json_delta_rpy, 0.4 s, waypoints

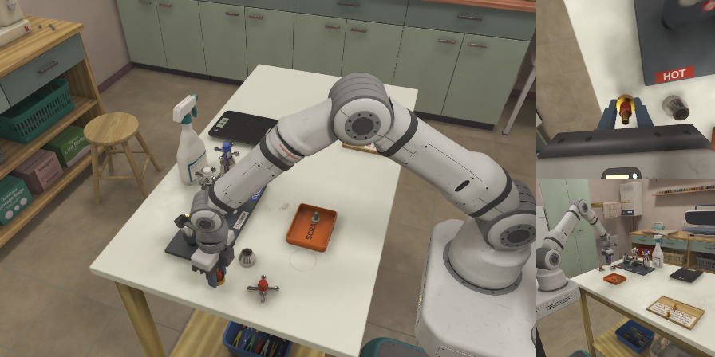R 630 196 40, 1 1 -100, -10 -99 -1, 30. Base. Camera 279 728 900, 28 -70 -66, -93 -36 -1

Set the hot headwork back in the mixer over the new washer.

{"arm": {"position": {"x": 52.1, "y": -40.5, "z": 78.0}, "rotation": {"roll": 0.0, "pitch": -0.1, "yaw": -3.2}, "grip": 0.19}, "base": {"forward": 0.1, "left": 0.0, "turn_left": 0.0}}
